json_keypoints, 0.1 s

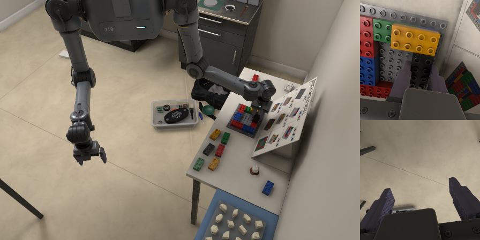R 469 -206 119, 0 0 -100, 0 -100 0, 94. L 236 626 49, 0 0 -100, 56 83 0, 30. Base. Camera 1117 143 1193, -62 5 -79, 9 100 -1
{"right": {"points": [468.7, -205.6, 238.8, 468.7, -148.6, 118.8, 468.7, -262.6, 118.8]}, "left": {"points": [235.7, 626.0, 169.3, 250.0, 646.5, 49.3, 221.6, 604.9, 49.4]}, "base": [0.0, 0.0, 0.000]}

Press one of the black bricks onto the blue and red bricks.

{"right": {"points": [468.9, -205.6, 238.8, 468.9, -148.6, 118.8, 468.9, -262.6, 118.8]}, "left": {"points": [235.5, 624.6, 164.3, 241.1, 632.9, 44.3, 229.8, 616.1, 44.4]}, "base": [0.0, -0.2, 0.000]}
